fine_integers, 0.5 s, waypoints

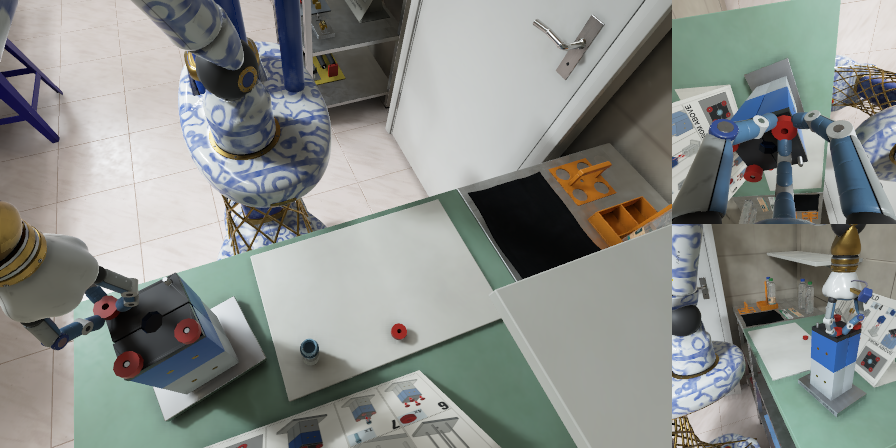R 453 -236 1084, 1 1 -100, -81 59 0, 21, tips 0 -17 145, 15 9 146, -17 11 146. Base. Camera 672 -16 1535, -46 19 -87, 33 94 3
45306,-23646,108413,-14139,27958,29,2099,0,-1723,14504,1521,938,14576,-1729,1080,14574,0,0,0

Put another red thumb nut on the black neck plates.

45306,-23646,108013,-6106,30727,-8,1870,-100,596,13185,-2159,-720,11764,2086,-886,11311,11,12,4
